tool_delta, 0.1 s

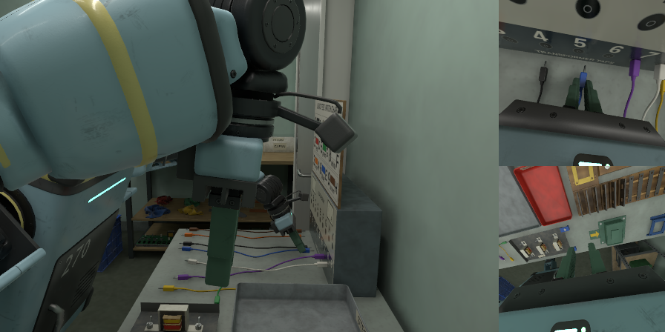R -26 154 320, -12 99 1, -4 1 -100, 25. L 161 468 1082, 50 86 -7, -11 -1 -99, 11. Base. Camera 508, 0 19 98, 100 0 0

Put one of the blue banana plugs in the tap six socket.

R500501500 L512530484504500492489 B500500500
